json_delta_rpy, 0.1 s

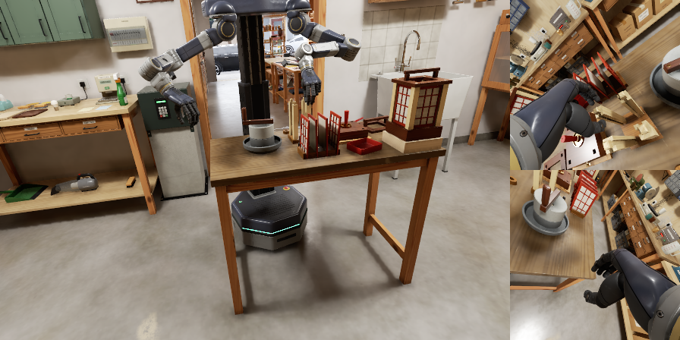R 407 -509 1003, 0 0 -100, 64 77 0, 43, tips 15 18 124, 21 76 125, 4 77 125, -12 77 122, -27 79 109. L 412 54 1000, 2 -1 -100, -97 25 -2, 40, tips 16 -19 124, 24 -73 125, 7 -74 126, -10 -40 66, -21 -39 60. Base. Camera 1555 -679 1303, -84 32 -43, 39 92 -8

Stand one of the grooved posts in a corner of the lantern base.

{"left": {"position": {"x": 0.5, "y": 0.3, "z": -7.3}, "grip": 0.33, "thumb": {"thumb_x": -0.9, "thumb_y": -0.7, "thumb_z": 0.0}, "index": {"index_x": 0.0, "index_y": 2.6, "index_z": 0.0}, "middle": {"middle_x": 0.0, "middle_y": 2.8, "middle_z": 0.0}}}
